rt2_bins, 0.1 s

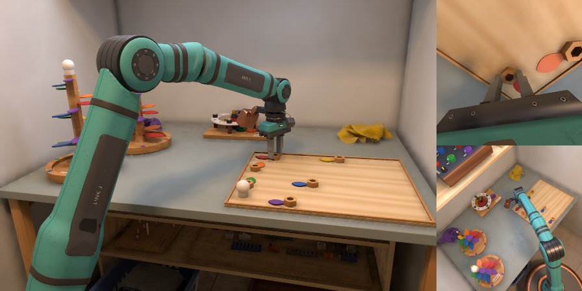R 738 -438 28, 0 0 -100, -78 62 -1, 32. Base. Camera -456 -512 456, 93 22 -31, 21 -98 -4

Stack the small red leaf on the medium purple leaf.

0 129 131 136 128 128 128 186 128 128 128
